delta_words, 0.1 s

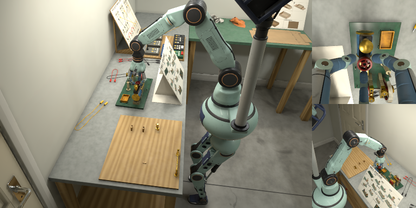R -86 842 1198, -2 100 -1, -77 -1 64, 37, tips 0 -27 146, 23 14 147, -23 13 146. Base. Camera 1853, 2 65 76, 100 -3 0

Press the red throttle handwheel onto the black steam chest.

R left 1 up 11 away 3 open 1t500500500i500500500m500500501 B500500500
